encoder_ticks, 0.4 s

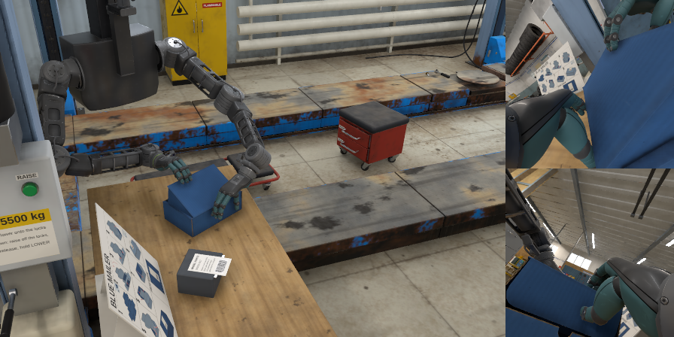R joints 46 28 -95 110 -49 -87 105, 511 -6 945, 83 9 -56, 56 -7 82, 30, tips 14 26 124, 21 70 125, 5 72 125, -13 74 122. L joints 61 19 -68 46 112 -59 -77, 652 61 868, 3 -23 -97, -13 96 -24, 96, tips 15 8 124, 21 -103 125, 4 -102 125, -13 -102 122. Torso joints 377. Base. Camera 1816 -772 1879, -67 55 -51, 63 78 1
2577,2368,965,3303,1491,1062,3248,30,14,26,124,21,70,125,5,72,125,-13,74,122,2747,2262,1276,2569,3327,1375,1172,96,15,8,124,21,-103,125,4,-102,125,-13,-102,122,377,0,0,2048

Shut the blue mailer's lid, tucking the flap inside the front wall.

2581,2369,964,3312,1522,1058,3247,15,15,30,124,21,69,125,5,68,124,-12,70,121,2745,2262,1277,2570,3327,1374,1168,95,15,8,124,23,-102,125,4,-102,125,-13,-102,122,378,0,0,2048
